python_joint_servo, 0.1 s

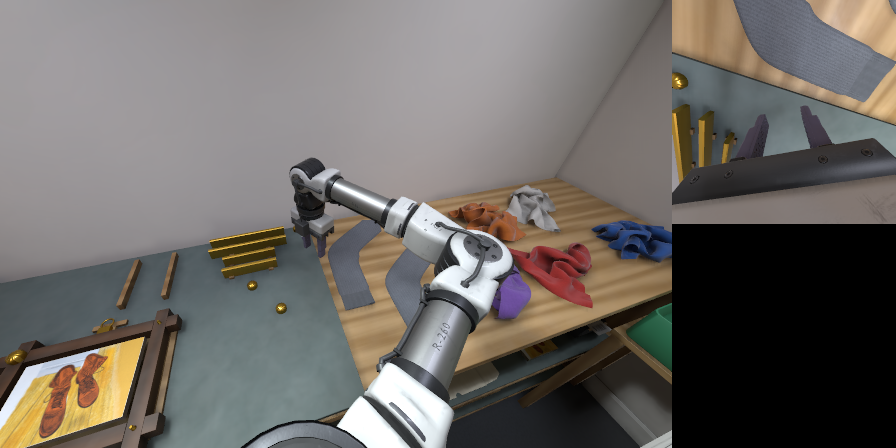R joints 62 93 -86 99 -86 94 96, 742 -114 931, -1 0 -100, -85 -52 1, 46. Torso joints 624. Base. Camera 252 -25 1426, 74 -23 -64, -30 -96 0
arm.servo_j([1.090, 1.627, -1.493, 1.733, -1.497, 1.649, 1.669])
arm.gripper.move(0.046)
torso.move(0.624)
base.move(0.000, 0.000, 0.000)

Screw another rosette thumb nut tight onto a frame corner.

arm.servo_j([1.046, 1.613, -1.494, 1.673, -1.519, 1.648, 1.284])
torso.move(0.626)
